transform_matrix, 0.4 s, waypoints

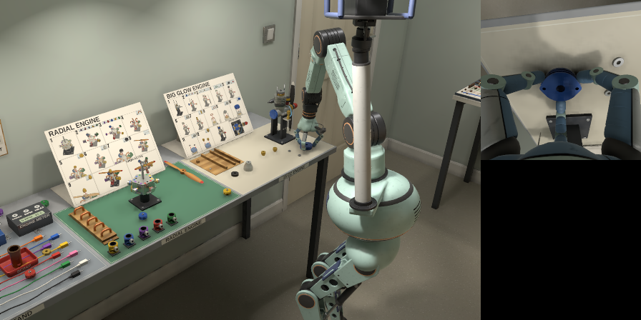R 296 -362 808, 1 -1 -100, 80 59 0, 55, tips 0 -35 137, 30 18 137, -31 18 137. Base. Camera -357 1651 1871, 39 -79 -48, -89 -45 2
matrix: -0.595 0.804 0.008 0.296 0.804 0.595 -0.006 -0.362 -0.010 0.003 -1.000 0.808; gripper: 0.055; thumb: 0.000 -0.035 0.137; index: 0.030 0.018 0.137; middle: -0.031 0.018 0.137
base: 0.000 0.000 0.000

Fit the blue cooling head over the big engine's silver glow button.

matrix: -0.596 0.803 0.010 0.296 0.803 0.596 -0.009 -0.363 -0.014 0.003 -1.000 0.804; gripper: 0.038; thumb: 0.000 -0.032 0.139; index: 0.023 0.013 0.134; middle: -0.023 0.014 0.134
